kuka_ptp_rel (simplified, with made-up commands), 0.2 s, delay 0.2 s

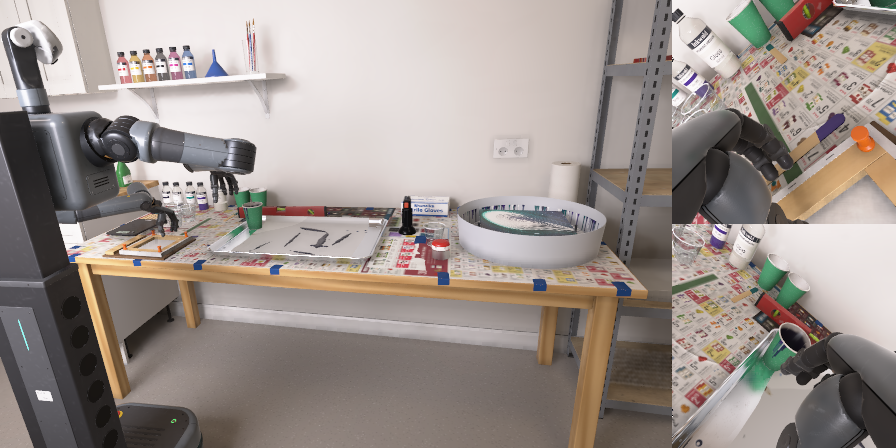R joints 24 75 -41 128 38 -63 63, 537 -240 224, 0 2 -100, 100 2 0, 96, tips 17 -13 122, 29 104 124, 6 107 125, -18 107 121. L joints 25 18 -41 82 7 -59 40, 620 75 49, -1 0 -100, -99 15 1, 49, tips 17 -14 124, 26 -79 124, 6 -79 124, -13 -40 67. Torso joints 716. Base. Camera -928 -974 603, 93 19 -31, 18 -98 -6

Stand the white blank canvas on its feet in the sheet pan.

L: PTP_REL {A1 -0.10, A2 -0.23, A3 -0.17, A4 -0.92, A5 -0.28, A6 0.85, A7 0.13}
L: GRIP(49.5)
